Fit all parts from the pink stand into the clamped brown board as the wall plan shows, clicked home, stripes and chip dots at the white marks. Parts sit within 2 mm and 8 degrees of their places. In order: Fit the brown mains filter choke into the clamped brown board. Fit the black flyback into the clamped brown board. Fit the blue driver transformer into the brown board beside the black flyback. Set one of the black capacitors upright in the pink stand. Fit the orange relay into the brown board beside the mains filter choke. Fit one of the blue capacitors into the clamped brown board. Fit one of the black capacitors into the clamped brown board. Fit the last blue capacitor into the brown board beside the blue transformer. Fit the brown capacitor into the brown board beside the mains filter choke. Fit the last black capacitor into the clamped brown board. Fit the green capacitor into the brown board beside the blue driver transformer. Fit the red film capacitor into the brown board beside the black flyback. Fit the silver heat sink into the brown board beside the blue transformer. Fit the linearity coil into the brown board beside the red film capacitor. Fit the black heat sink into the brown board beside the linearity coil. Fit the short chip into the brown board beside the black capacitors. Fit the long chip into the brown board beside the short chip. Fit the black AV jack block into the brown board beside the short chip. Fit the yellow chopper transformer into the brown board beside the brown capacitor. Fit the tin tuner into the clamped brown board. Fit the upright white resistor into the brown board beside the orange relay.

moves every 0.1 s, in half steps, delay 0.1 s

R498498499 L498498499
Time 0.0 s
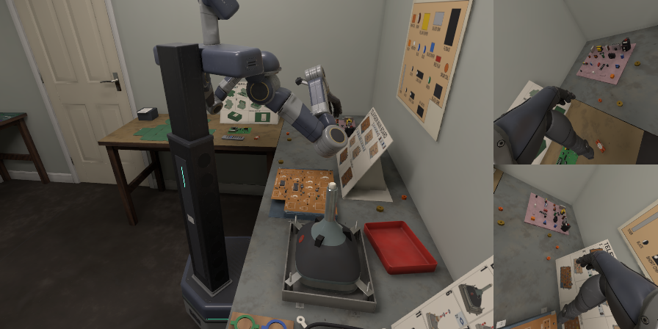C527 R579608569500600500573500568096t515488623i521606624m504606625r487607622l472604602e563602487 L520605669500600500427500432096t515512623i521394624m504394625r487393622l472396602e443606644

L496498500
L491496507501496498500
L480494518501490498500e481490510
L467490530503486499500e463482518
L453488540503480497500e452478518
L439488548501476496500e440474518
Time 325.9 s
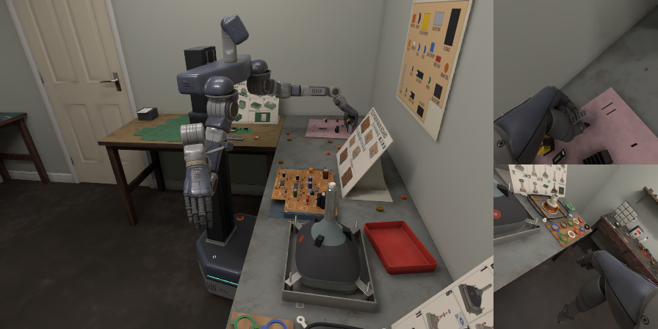C527 R459629430500600500514500401096t515488623i521606624m504606625r487607622l472604602e447642496 L646662677500600500404500527007t515468624i515437625m506456574r490460566l478461560e545604690

Lt502479492i503518493m500500497r500500497l501500497
Li503519493m500500497r500500497l501500497
Lm500500497r500500497
Lt502481493m500500497r500500497l500500498
Lm500500497r500500497l500500498
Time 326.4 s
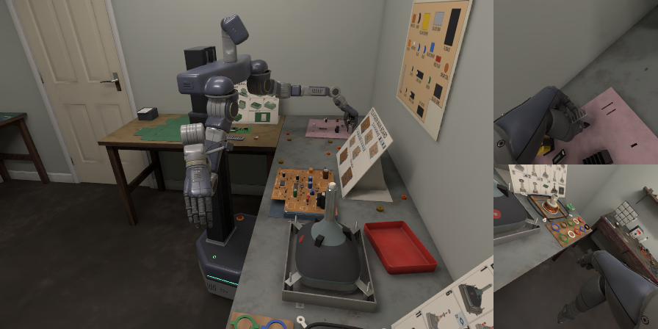C527 R459629430500600500514500401096t515488623i521606624m504606625r487607622l472604602e447642496 L646662677500600500404500527004t515466624i515438625m507456569r490460561l479460555e545604690

hold
Lm500500497r500499497l500499498
hold
Lm500500497l500499498
hold
L498496500m500499498r500499499l500499499
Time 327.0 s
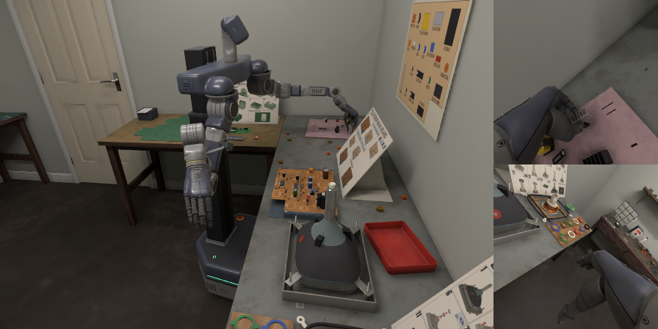C527 R459629430500600500514500401096t515488623i521606624m504606625r487607622l472604602e447642496 L646662677500600500404500527004t515466624i515438625m507456564r490459557l478459552e545604690

L498490500
L498482500
L498474500r500498499
L498468500
L498462500
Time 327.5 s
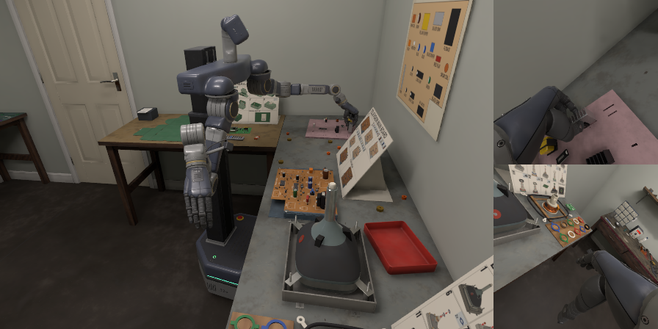C527 R459629430500600500514500401096t515488623i521606624m504606625r487607622l472604602e447642496 L646658677500600500404500527005t515466624i515438625m507455563r490457556l478458551e545603691

L498468500
hold
hold
hold
L498498500
L498494500
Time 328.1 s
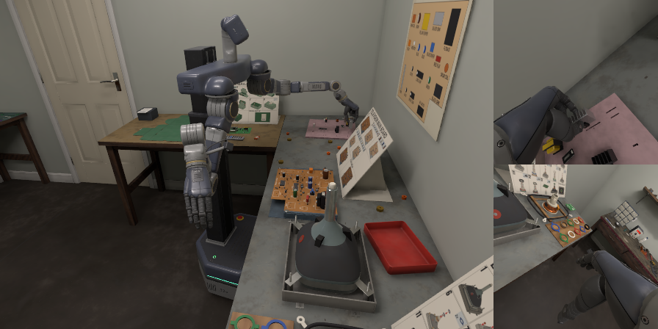C527 R460629430500600500514500401096t515488623i521606624m504606625r487607622l472604602e447642496 L646653677500600500404500527005t515466624i515438625m507455563r490457556l478458551e544600691

L496476498e500482506
L492454490e498470510
L483446464e490474512
L471448435500498500500e486474514
L461458417e486474514
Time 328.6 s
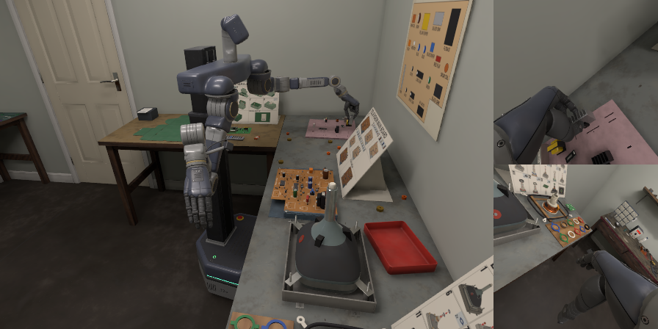C527 R459629430500600500514500401096t515488623i521606624m504606625r487607622l472604602e447642496 L644644671500600500404500527005t515466624i515438625m507455563r490457556l478458551e543596693

L458466409e490478510
L458476405e494484506
L458482405498498500500e504486500
L458484403e512484496
L456486403e518486492
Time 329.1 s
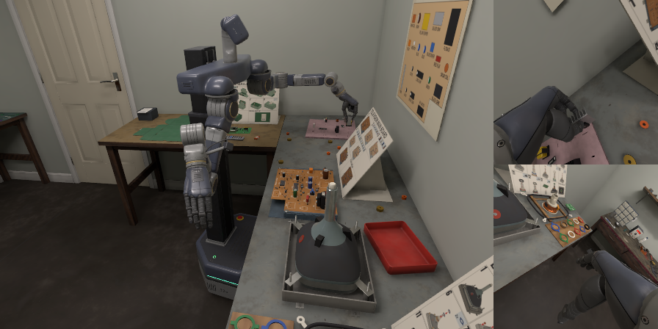C527 R459629430500600500514500401096t515488623i521606624m504606625r487607622l472604602e447642496 L633636646501600500403501525005t515466624i515438625m507455563r490457556l478458551e541590696

L456490403500500500500e526490486
L456490403e534492481
L456492403500498500500e540490477
L456494403e547492471
L458496403e555496459
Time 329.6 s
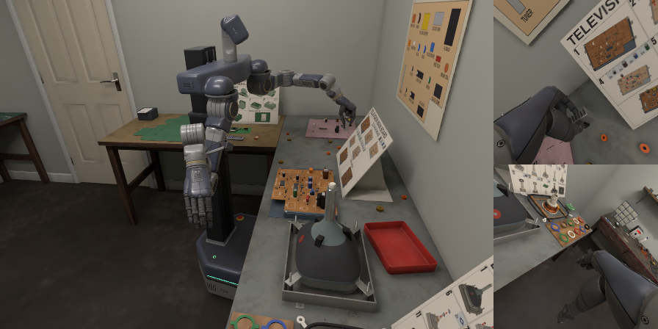C527 R459629430500600500514500401096t515488623i521606624m504606625r487607622l472604602e447642496 L621634618501600500403501524005t515466624i515438625m507455563r490457556l478458551e549587691

L458498403e557498453
L456498403e559496445
L456500405498498500500e559496437
L456500405e559500427
L456500403e557500419
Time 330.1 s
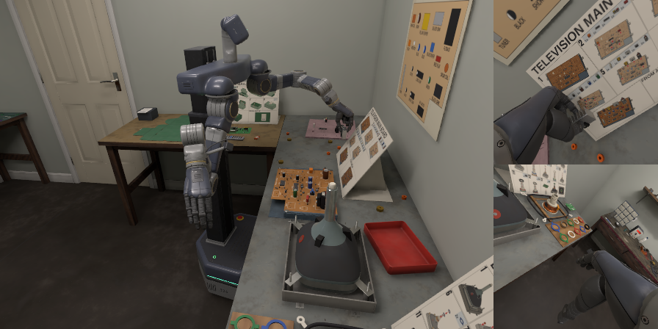C527 R459629430500600500514500401096t515488623i521606624m504606625r487607622l472604602e447642496 L609634591501600500403501523005t515466624i515438625m507455563r490457556l478458551e565586678

L456502403500500500500e556498405
L458502405500498500500e550498399
Re502500500 L456502405e542504397
L456504403e532502395
L456508405500500498500e524502392
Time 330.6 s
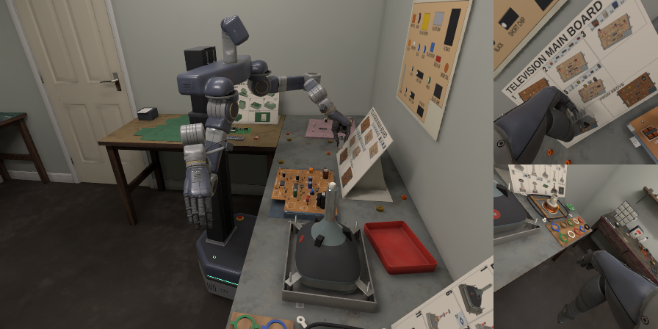C527 R459629430500600500514500401096t515488623i521606624m504606625r487607622l472604602e447643495 L597635564501600500403501523005t515466624i515438625m507455563r490457556l478458551e579586652

L458508405e514508390
L458508405500498500500e504508388
L456510407e496504392
L456512407e488504396
L458512407e478506394
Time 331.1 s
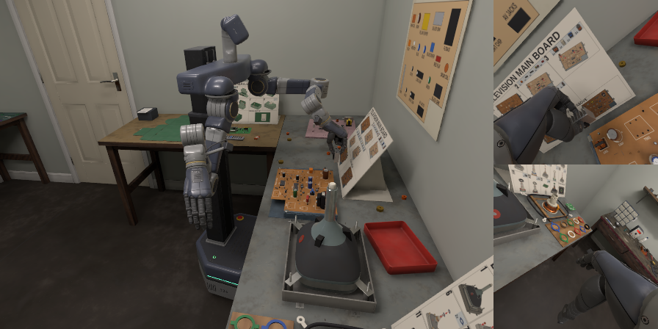C527 R459630430500600500514500401096t515488623i521606624m504606625r487607622l472604602e447642496 L585638537501600500402501521005t515466624i515438625m507455563r490457556l478458551e582587621

L458514407498498498500e470510397
L458518407e464506403
L458522411
L462524415
L467526431
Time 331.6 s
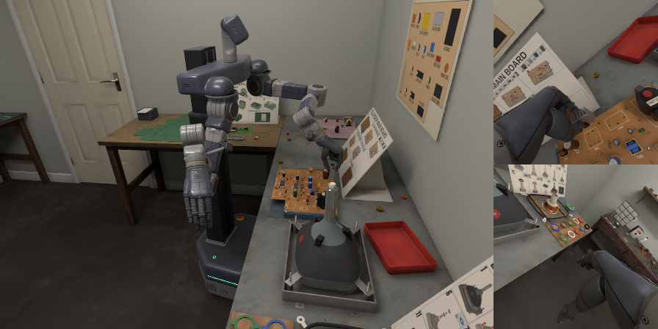C527 R459630430500600500514500401096t515488623i521606624m504606625r487607622l472604602e447643496 L574643511502600500402502520005t515466624i515438625m507455563r490457556l478458551e573589594

L475526450
L485526468
L492526484e482508480
L496524494e490502488
L498518500e494508494
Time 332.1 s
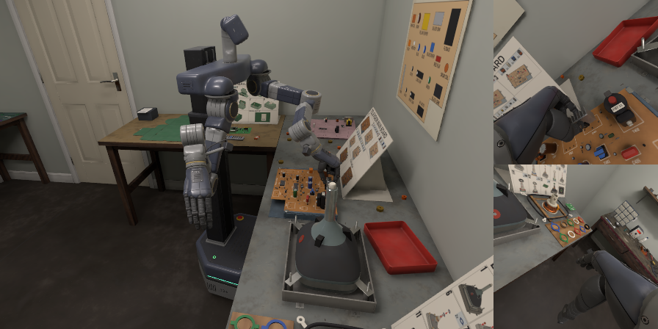C527 R459629430500600500514500401096t515488623i521606624m504606625r487607622l472604602e447642496 L569651500502600500402502520005t515466624i515438625m507455563r490457556l478458551e564593581

L498514502
L498510504
L500504504
hold
L500498502500498500500
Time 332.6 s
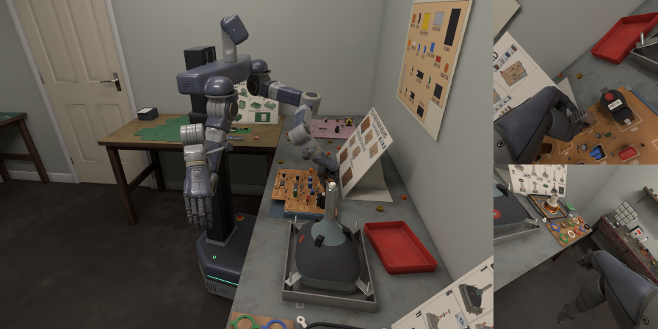C527 R459630430500600500514500401096t515488623i521606624m504606625r487607622l472604602e447642496 L569654500502600500402502521005t515466624i515438625m507455563r490457556l478458551e563594581

hold
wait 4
L500498504
hold
L500498504
L498498504
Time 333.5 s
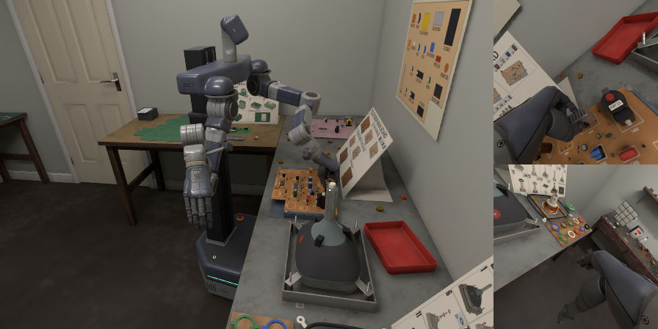C527 R459630430500600500514500401096t515488623i521606624m504606625r487607622l472604602e447642496 L569654500502600500402502520005t515466624i515438625m507455563r490457556l478458551e563595581

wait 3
L500500504
L500502504
L498502502
L498502502
L498502502
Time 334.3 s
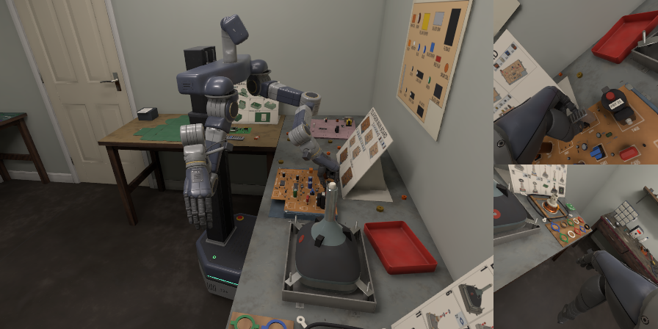C527 R459630430500600500514500401096t515488623i521606624m504606625r487607622l472604602e447642496 L569655500502600500402502520005t515466624i515438625m507455563r490457556l478458551e563595581

L500504502
L500504502
Lt501481493i503520492
L498504504
hold
hold
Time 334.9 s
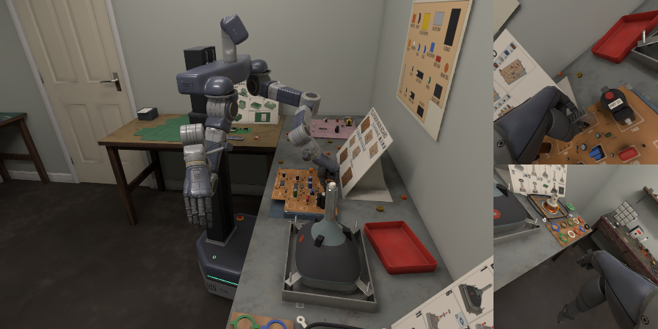C527 R459630430500600500514500401096t515488623i521606624m504606625r487607622l472604602e447642496 L569655500502600500402502520005t515466624i515438625m507455563r490457556l478458551e563595581

L498496502
L498490502
L500490502
L500494502
L500498502
L500502502
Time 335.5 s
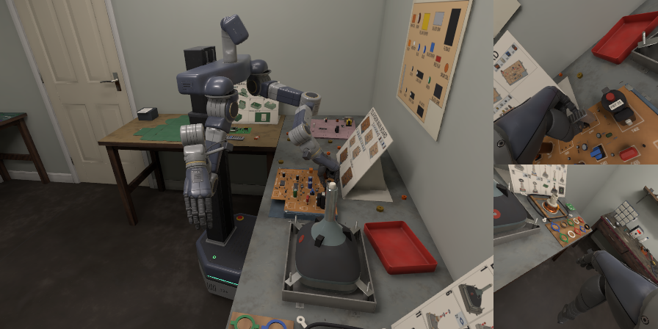C527 R459630430500600500514500401096t515488623i521606624m504606625r487607622l472604602e447642496 L569654500502600500402502520005t515466624i515438625m507455563r490457556l478458551e563595581

hold
L500502502
L498502502
L498502502
L498504502
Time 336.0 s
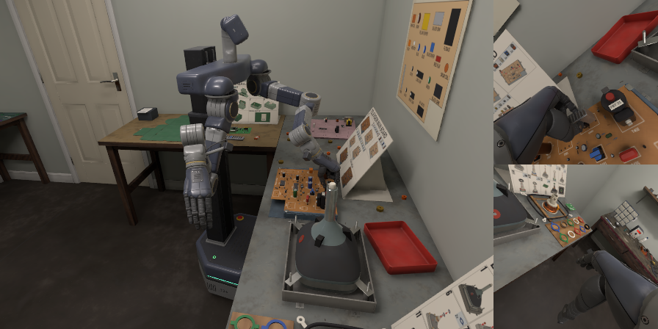C527 R459630430500600500514500401096t515488623i521606624m504606625r487607622l472604602e447642496 L569655500502600500402502520005t515466624i515438625m507455563r490457556l478458551e563595581

hold
L500502504
hold
hold
L498498502
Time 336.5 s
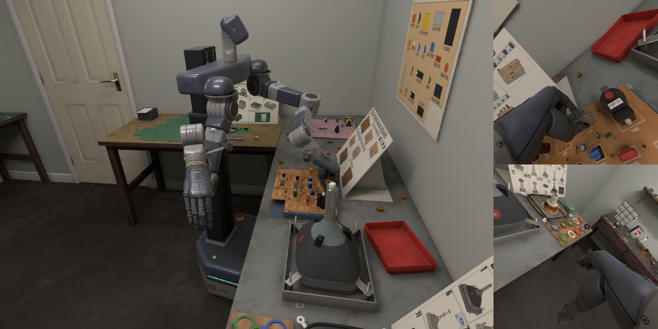C527 R459630430500600500514500401096t515488623i521606624m504606625r487607622l472604602e447642496 L569656500502600500402502520005t515466624i515438625m507455563r490457556l478458551e563596581

hold
hold
L500502502t503477491i505524490r499500500
L500506502t505464482i507536480m500500501r499500501
L498510502t506460479i509539477
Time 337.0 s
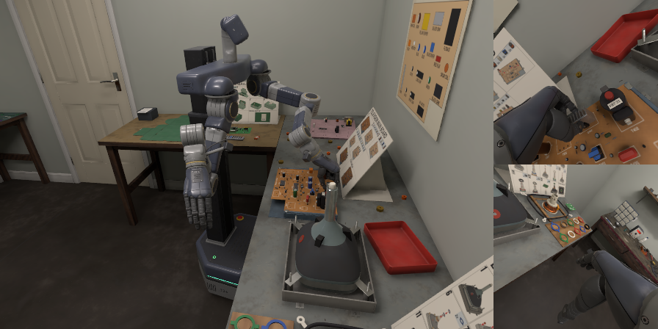C527 R459630430500600500514500401096t515488623i521606624m504606625r487607622l472604602e447642496 L569657500502600500402502520005t515466624i515438625m507455563r490457556l478458551e563596581

L498516502t506460478i508539476
L500520502r500500499
L500522502500500500500m500500499
hold
Lt506460477i508539477
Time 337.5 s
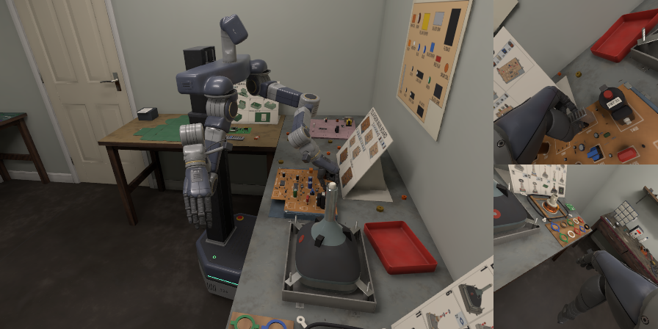C527 R459629430501600500514500401096t515488623i521606624m504606625r487607622l472604602e447642496 L569657500503600499402503519003t515465623i516438624m507455563r490457556l478458551e562597581

L502520502
L502518502
L502510502e502494502
L502500502e502492500
L502500502
L502500502
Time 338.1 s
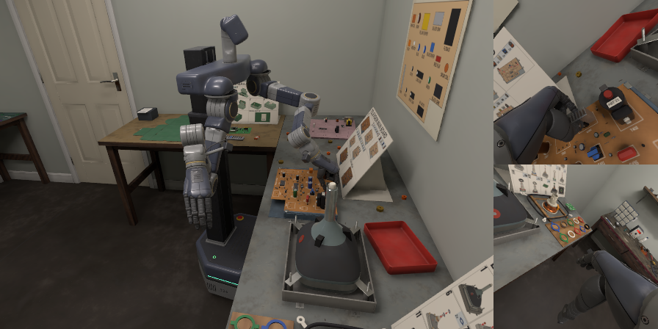C527 R459630430500600500514500401096t515488623i521606624m504606625r487607622l472604602e447643496 L569657500502600500402502520003t515465623i516438624m507455562r490457556l478458551e563596581

hold
hold
hold
L502496502
L502494502
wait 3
Lt503478491i504522491
Lt499500500i500501500
Lt499501500i499498500
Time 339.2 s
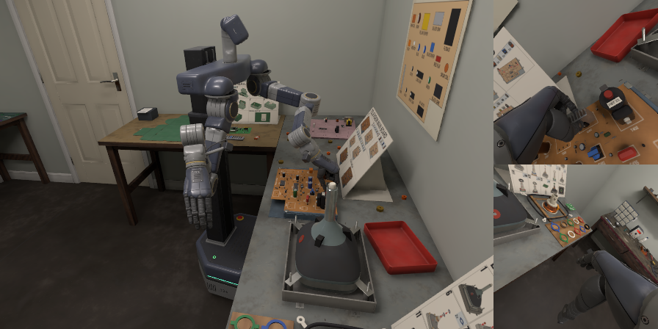C527 R459630430500600500514500401096t515488623i521606624m504606625r487607622l472604602e447642496 L569657500502600500402502520004t515465623i516438625m507455562r490457556l478458551e563596581

Lt499502500i498497500
Lt500502499i500496500
Lt500507499i500494500m500501503r500501502l500501501
Lt501508500i500496500m500501506r501503503l500500503
Lt500506501i499499501r500501505l500501503
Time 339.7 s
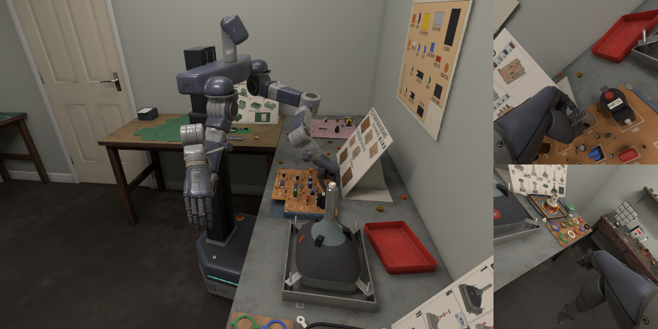C527 R459630430500600500514500401096t515488623i521606624m504606625r487607622l472604602e447642496 L569656500503600500402503520012t515471623i516433625m507455563r490457556l478459551e563595581

Lt500502501m499500506r500501503l501503504
Lm499500506r500499505l501502505
L498488502t500499500i500500499m500500502r500501505
L500470504m500500502l500499503
L506458522500498500500m500500502r500500502
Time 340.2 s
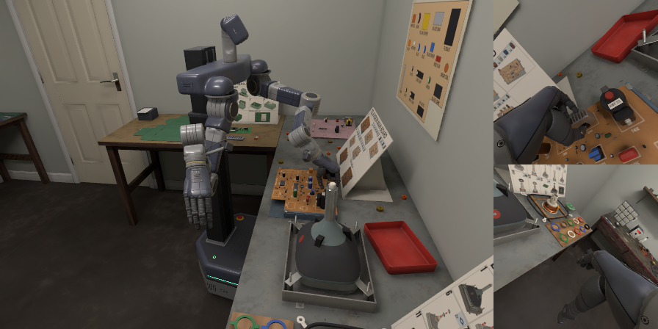C527 R459630430500600500514500401096t515488623i521606624m504606625r487607622l472604602e447642496 L569656500502600500402502520018t515476624i515431626m506456572r490459564l478461558e563595581

L515458550500492500500r500500501
L523466578500488500500i500500501e543486557
L528474597500486502500e547486569
L532482605500484502500e545496581
L532488607500484500500e538502585
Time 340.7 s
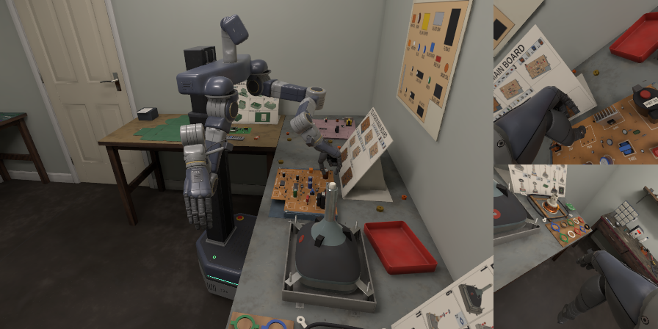C527 R459630430500600500514500401096t515488623i521606624m504606625r487607622l472604602e447642496 L574646515502600499401502512018t515476624i515430626m506456574r490460566l478460559e572591593

L532492607500484500500e532502587
L532496607502482502500e526502588
L532496607502482502500e518504586
L532498607500484500500e512506592
L532500607500484500500e506504594
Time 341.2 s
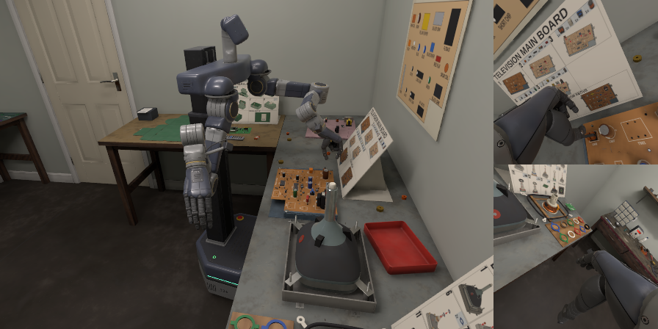C527 R459629430500600500514500401096t515488623i521606624m504606625r487607622l472604602e447642496 L583644544502600499400502496017t515476624i515431626m506456574r490460566l478460559e581592618

L532500607502484500500e500500594
L532498607502484502500e492500594
L532500607500484502500e484498596
L530502607500484500500e478494600
L532502607500484500500e470492595
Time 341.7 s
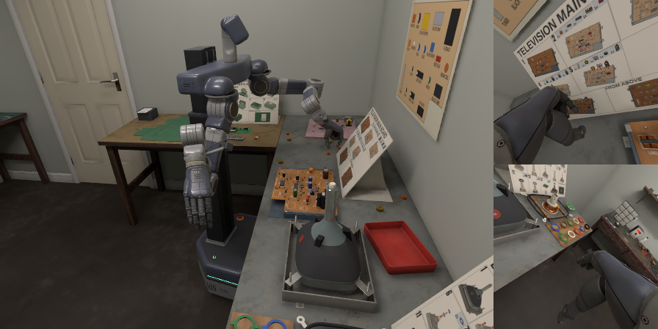C527 R459630430500600500514500401096t515488623i521606624m504606625r487607622l472604602e447642496 L593644573501600499402501481017t515476624i515431626m506456574r490460566l478460559e580592645

L532502605500482500500e464494591
L532502605500482500500e456496589
L530504605502484500500e450496587
L530504605502484500500e447494579
L532504605500484500500e443492573
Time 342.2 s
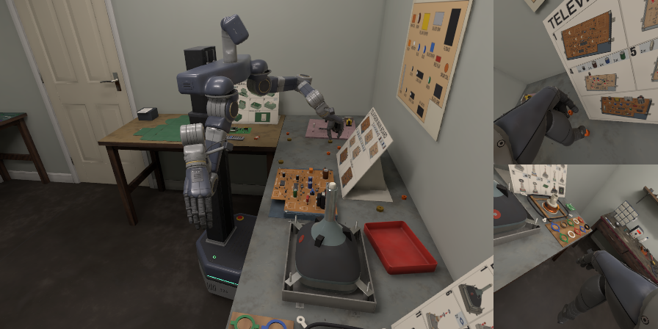C527 R459629430500600500514500401096t515488623i521606624m504606625r487607622l472604602e447642496 L602645602501600499406501465017t515476624i515431626m506456574r490460566l478460559e569591671

L532504605500484500500e439494569
L532506607500484500500e441492555
L532506605500484500500e443494547
L532506605500484500500e445496541
L530506605500484500500e449498533
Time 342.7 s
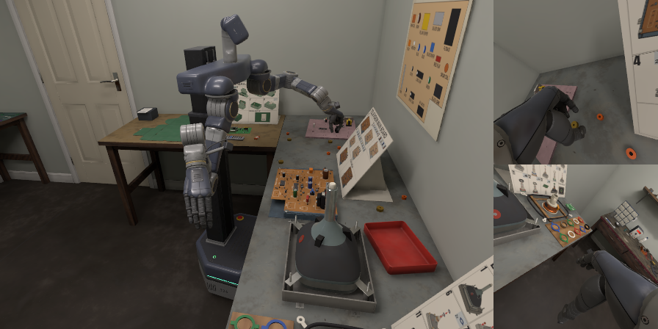C527 R459629430500600500514500401096t515488623i521606624m504606625r487607622l472604602e447642496 L611647631501600500413500451017t515476624i515431626m506456574r490460566l478460559e552589689

L530506605500484500500e456496527
L530508603500484500500e462498521
L532508605500484500500e466502517
L532508605500482498500e476498512
L530510603502482498500
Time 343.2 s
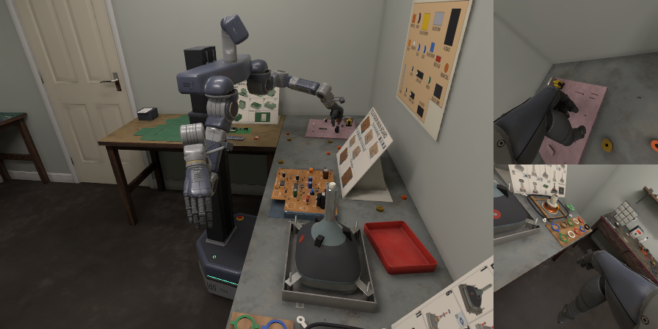C527 R459629430500600500514500401096t515488623i521606624m504606625r487607622l472604602e447642496 L620649660500600499421500438017t515476624i515431626m506456574r490460566l478460559e540588697

L530510603502484500500
L530510605500484500500e494506502
L530510605500484498500e500502500
L530512603500484498500e508504496
L532514601502484500500e518508490
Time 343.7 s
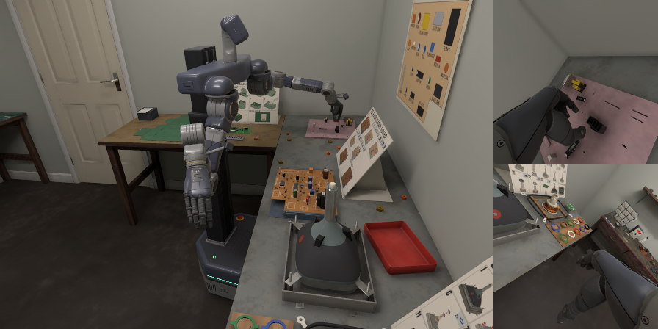C527 R459629430500600500514500401096t515488623i521606624m504606625r487607622l472604602e447642496 L629652689500600499432500427017t515476624i515431626m506456574r490460566l478460559e537589698

L532514603502484500500e524510486
L530516601500484498500e532514483
L528518595500484498500e534512479
L527520582502486500500e543512471
L521522564502490500500e541518469
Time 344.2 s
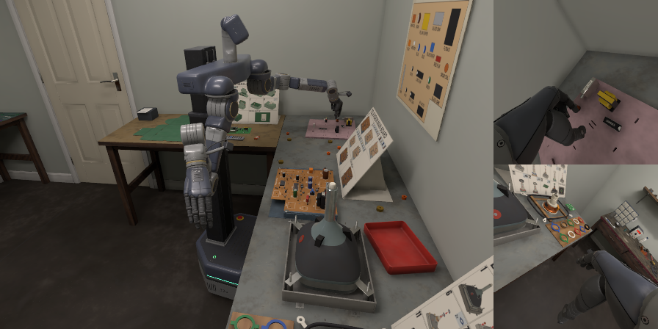C527 R460629430500600500514500401096t515488623i521606624m504606625r487607622l472604602e447642496 L638657717500600499444499417017t515476624i515431626m506456574r490460566l478460559e545592694

L513524544502494498500e532518475
L506526524502496498500e520514482
L504522508
L500520500
L500516496
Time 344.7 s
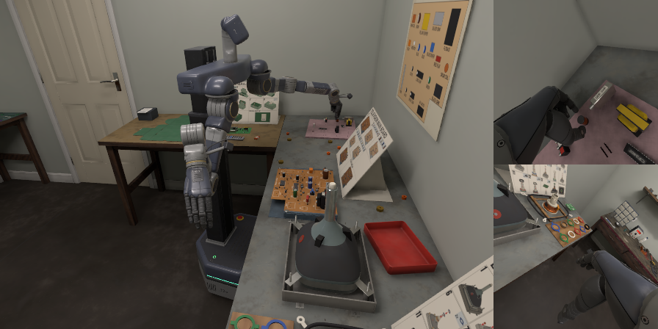C527 R460629430500600500514500401096t515488623i521606624m504606625r487607622l472604602e447642496 L641664729500600500449500414017t515476624i515431626m506456574r490460566l478460559e552596687

L498510498
L498502500
hold
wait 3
L498498498
L498498496
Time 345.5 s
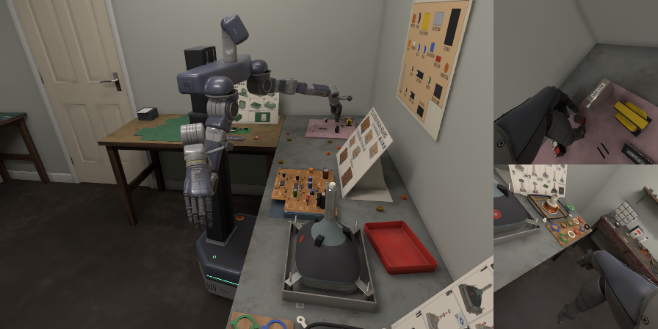C527 R459629430500600500514500401096t515488623i521606624m504606625r487607622l472604602e447642496 L641666728500600500449500414017t515476624i515431626m506456574r490460566l478460559e553597687

hold
hold
hold
Lt500495500i500507500
hold
Li500507499
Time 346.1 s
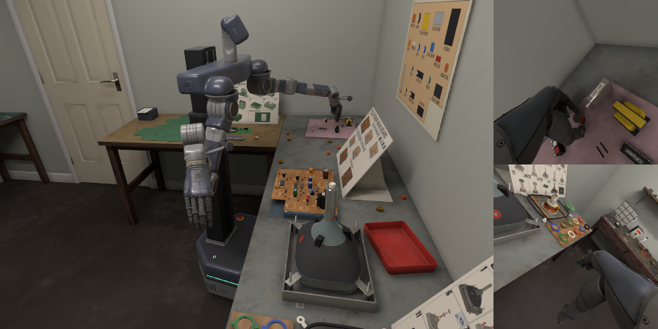C527 R460629430500600500514500401096t515488623i521606624m504606625r487607622l472604602e447642496 L641666728500600500449500414013t515473624i515434626m506456574r490460566l478460559e552597687

Lt500496500i501507499
Lt500496500i501506500
Lt500496500i500502500
Lt500498499i500503499
Lt500494498i501508497m500500498r500500498l501500499
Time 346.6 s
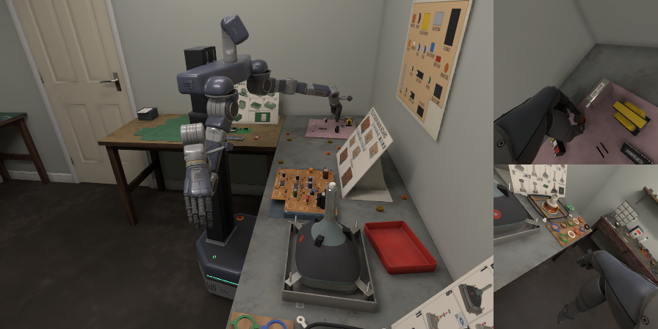C527 R459629430500600500514500401096t515488623i521606624m504606625r487607622l472604602e447642496 L641666728500600500449500414006t515469625i516440626m506456574r490460566l478460559e553597687

L498498500t501489496i502512495m500500497r500500497l501500497
Lt501488497i502512496m500500497r500500497
Lt501488497i502512496m500500497r500500497l501500497
Lm500500497r500500497
Lm500500497r500500497l500500498
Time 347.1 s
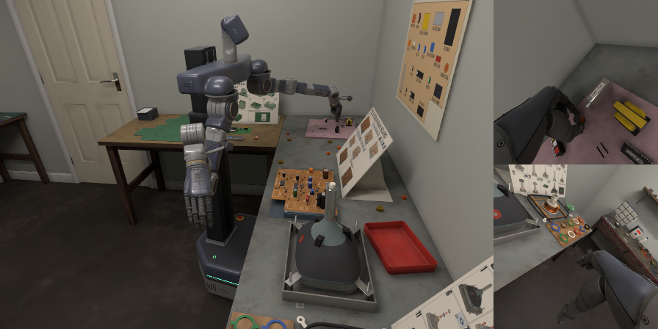C527 R460629430500600500514500401096t515488623i521606624m504606625r487607622l472604602e447642496 L641666728500600500449500414005t515469624i516441625m506456570r490460562l479460556e553597687

Lm500500497r500500497l500500498
hold
Lm500500497r500499497l500499498
hold
Lm500500497l500499498
L498496500
